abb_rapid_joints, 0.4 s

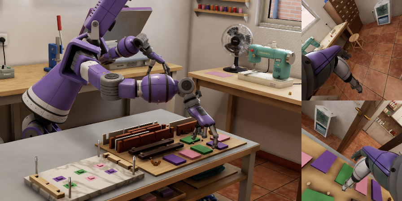R joints 102 67 -66 70 51 -71 56, 585 -564 53, 0 0 -100, 64 -77 0, 93, tips 15 -7 124, 24 100 125, 6 101 125, -10 40 66. L joints 58 70 -8 131 63 -89 41, 455 302 121, 0 0 -100, -100 0 0, 96, tips 15 12 123, 21 -106 124, 4 -106 125, -13 -107 122. Torso joints 361. Base. Camera 267 -2145 654, 6 96 -27, 100 -5 4
T_ROB_R: MoveAbsJ [101.9,67.4,-66.2,70.4,51.0,-70.8,56.2], vmax, fine, tool0;
T_ROB_R: g_MoveTo 93.1;
T_ROB_R: Set_thumb [14.9,-7.3,124.5];
T_ROB_R: Set_index [24.0,100.4,125.4];
T_ROB_R: Set_middle [6.1,101.3,125.3];
T_ROB_R: Set_ring [-10.0,40.4,66.2];
T_ROB_L: MoveAbsJ [58.1,70.3,-8.3,131.0,63.1,-89.3,40.9], vmax, fine, tool0;
T_ROB_L: g_MoveTo 96.0;
T_ROB_L: Set_thumb [15.0,12.0,123.1];
T_ROB_L: Set_index [21.1,-105.6,124.2];
T_ROB_L: Set_middle [4.0,-106.2,125.3];
T_ROB_L: Set_ring [-12.6,-106.9,121.5];
Set_torso [361.2];
Set_base [0.0,0.0,0.0];

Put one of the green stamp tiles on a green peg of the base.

T_ROB_R: MoveAbsJ [101.2,69.0,-66.2,73.9,50.0,-72.3,59.5], vmax, fine, tool0;
T_ROB_R: g_MoveTo 86.1;
T_ROB_R: Set_thumb [15.0,-3.7,125.1];
T_ROB_R: Set_index [23.9,97.4,125.4];
T_ROB_R: Set_middle [6.1,97.8,125.3];
T_ROB_R: Set_ring [-10.0,40.4,66.1];
Set_base [-0.2,0.0,0.0];
